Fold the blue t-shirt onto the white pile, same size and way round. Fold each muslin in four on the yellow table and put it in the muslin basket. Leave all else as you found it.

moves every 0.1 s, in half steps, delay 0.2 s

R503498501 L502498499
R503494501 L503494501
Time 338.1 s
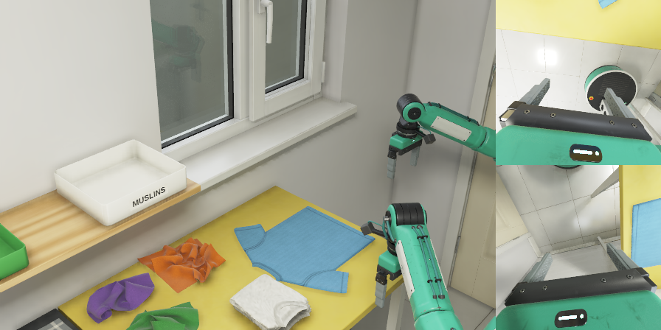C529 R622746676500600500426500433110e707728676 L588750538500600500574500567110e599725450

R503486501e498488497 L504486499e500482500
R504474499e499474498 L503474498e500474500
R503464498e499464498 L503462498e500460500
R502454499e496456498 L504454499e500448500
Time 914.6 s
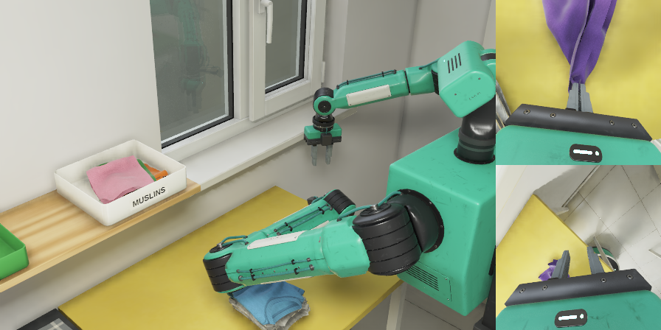C529 R559745688500600500598500521034e646663671 L552776605489596525591500541002e489725530

L501500497
hold
hold
hold
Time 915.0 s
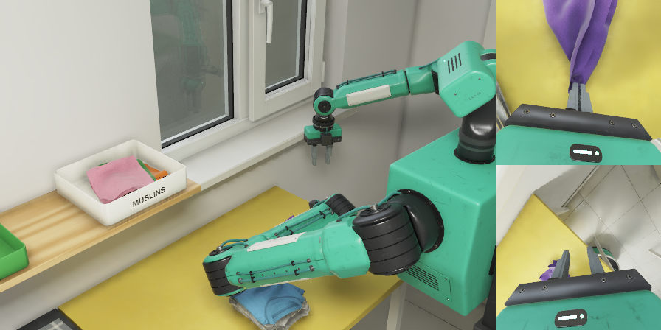C529 R559745688500600500598500521034e646663671 L553777603489596525591500541002e489726529

hold
L500498500
hold
hold
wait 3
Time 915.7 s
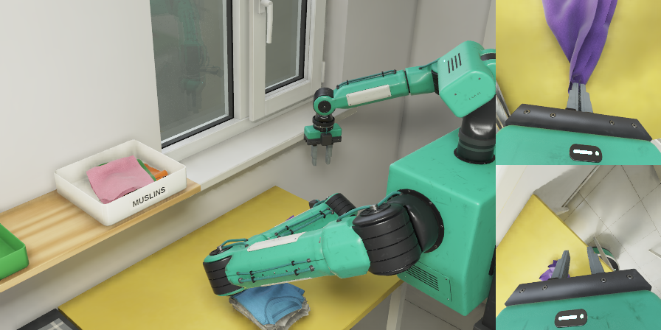C529 R559745688500600500598500521034e646663671 L553777603489596525591500541002e489726529

hold
R495500489500498500506
R488502479500496500500
R481502472501496502500
R477504467501496502500
R476508461500494500500e469498494
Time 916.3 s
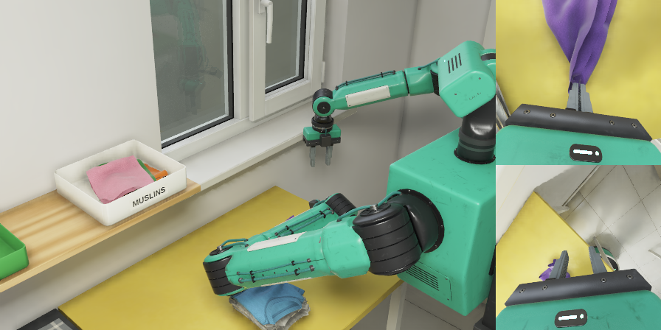C529 R557746687500600500597500522040e645663671 L553777603489596525591500541002e489726529

R472510456500492500500
R470510453500492500500
R470512450500492500500
R470514445500492500500
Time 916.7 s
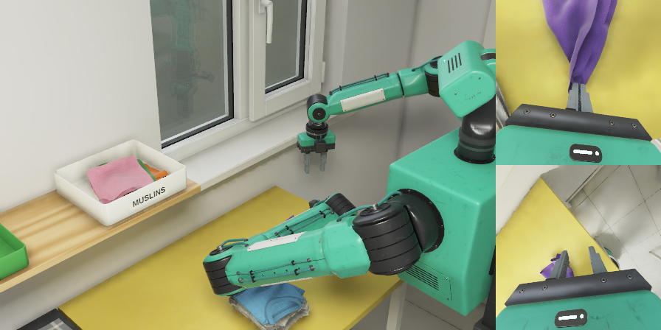C529 R552748679500600500596500527040e640663670 L553777603489596525591500541002e489726529

R469516444500492500500
R469518444500492500500e458506488
R471520444500494500500
R473522443500494500500
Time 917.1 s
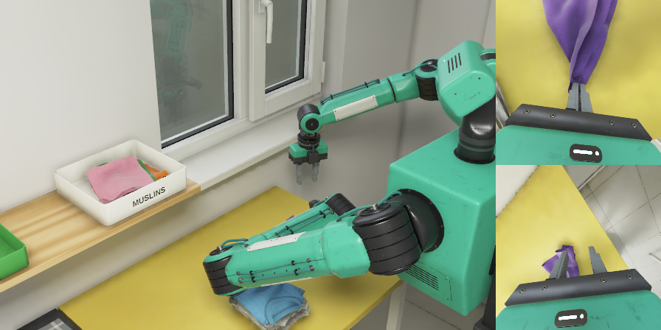C529 R545751668500600500595500532040e633665669 L553777603489596525591500541002e489726529

R474524445500494500500
R475526447500496500500
R477524448500496500500e464514486
R480524450500494500500e463510484
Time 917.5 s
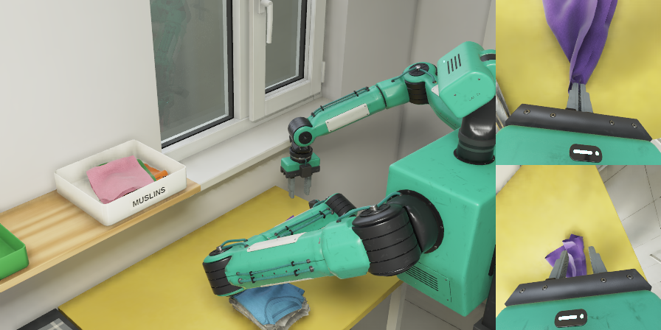C529 R538757656500600500593500537040e624667666 L553777603489596525591500541002e489726529

R484524455501494502500
R486522461
R487518467500496500500
R491514472
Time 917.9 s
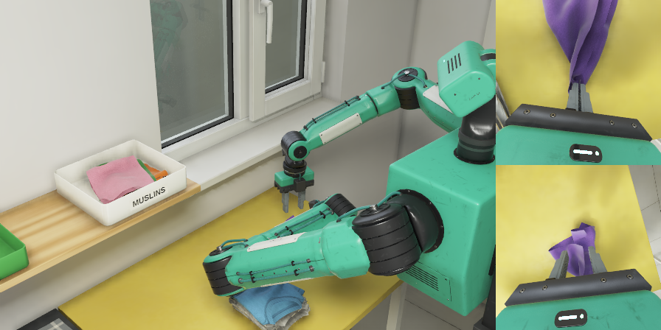C529 R533763645500600500591500541040e617669663 L553777603489596525591500541002e489726529

R493512476
hold
hold
R502498499
